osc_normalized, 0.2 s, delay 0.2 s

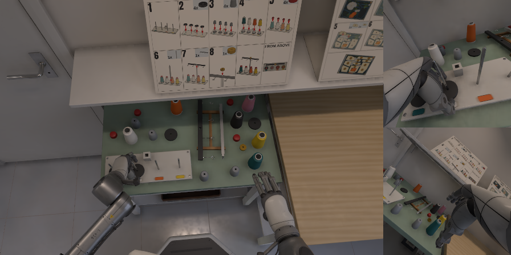R 319 -239 948, 55 0 -84, 83 15 54, 104, tips 9 -10 133, 25 112 135, 7 113 135, -11 113 131. L 492 187 761, 4 -34 -94, -98 -17 2, 39, tips 13 -13 128, 16 -89 130, 7 -47 80, -11 -43 71. Base. Camera 151 -5 1884, 41 -3 -91, -8 -100 0

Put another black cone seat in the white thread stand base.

[0.000, 0.000, 0.000, 0.000, 0.000, 0.000, -1.00, 0.000, 0.000, 0.000, 0.000, 0.000, 0.000, 0.000, 0.000, 0.000, 0.000, 0.000, 0.000, -0.002, 0.001, 0.102, 0.000, 0.000, 0.000, 0.25, 0.000, 0.000, 0.000, 0.000, 0.000, 0.000, 0.000, 0.000, 0.000, 0.000, 0.000, 0.000, 0.000, 0.000, 0.000]
